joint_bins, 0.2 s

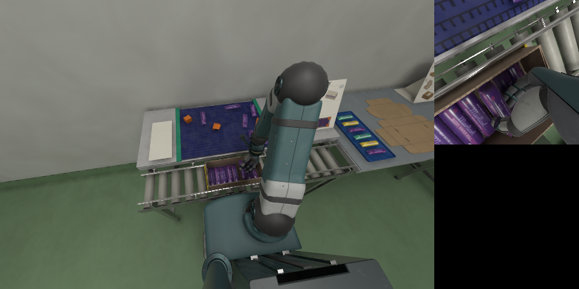R joints 13 32 134 28 60, 332 -25 857, -36 62 -70, 8 -73 -68, 29, tips 15 23 124, 21 67 126, 4 67 125. Torso joints 670. Base. Head -7 56. Camera 11 164 1610, 56 -7 -83, -12 -99 0

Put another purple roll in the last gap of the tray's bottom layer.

128 127 128 129 128 72 128 118 130 128 135 130 127 132 129 128 128 128 128 128 128
